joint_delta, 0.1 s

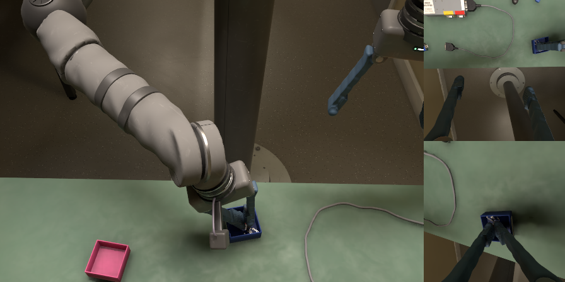R joints 74 4 -92 68 -110 83 -170, 519 125 27, -16 31 -94, 43 -84 -35, 0. L joints 104 68 -93 128 -118 117 -155, 392 298 241, 0 0 -100, 7 -100 0, 124. Camera 839 156 675, -59 -17 -79, -27 96 0

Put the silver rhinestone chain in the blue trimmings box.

R499501500503499498503500
